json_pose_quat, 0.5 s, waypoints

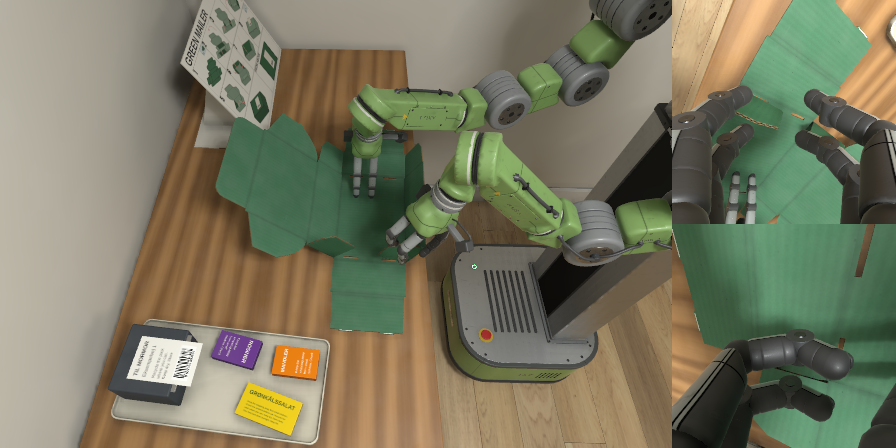R 573 -124 32, 1 -36 -93, 0 93 -36, 65, tips 18 25 94, 18 106 126, -18 104 127, -18 22 98. L 497 198 128, 30 6 -95, 82 49 29, 41, tips 18 23 147, 18 -34 152, -18 -35 152, -18 18 143. Base. Camera 625 634 867, 1 -55 -83, -100 -2 0
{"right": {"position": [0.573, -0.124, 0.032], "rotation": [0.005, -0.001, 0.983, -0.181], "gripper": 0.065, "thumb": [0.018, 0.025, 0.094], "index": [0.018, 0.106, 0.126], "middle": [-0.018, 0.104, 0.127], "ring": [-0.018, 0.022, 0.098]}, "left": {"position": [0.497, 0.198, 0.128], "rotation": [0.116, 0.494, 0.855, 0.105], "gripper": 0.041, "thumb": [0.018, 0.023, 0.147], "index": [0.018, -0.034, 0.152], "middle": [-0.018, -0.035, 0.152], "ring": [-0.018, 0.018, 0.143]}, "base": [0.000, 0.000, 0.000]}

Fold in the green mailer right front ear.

{"right": {"position": [0.571, -0.128, 0.024], "rotation": [0.000, -0.004, 0.978, -0.207], "gripper": 0.050, "thumb": [0.018, 0.024, 0.094], "index": [0.018, 0.096, 0.134], "middle": [-0.018, 0.099, 0.132]}, "left": {"position": [0.447, 0.113, 0.105], "rotation": [0.091, 0.693, 0.709, 0.092], "gripper": 0.035, "thumb": [0.018, 0.022, 0.146], "index": [0.018, -0.027, 0.149], "middle": [-0.018, -0.028, 0.149], "ring": [-0.018, 0.023, 0.146]}}
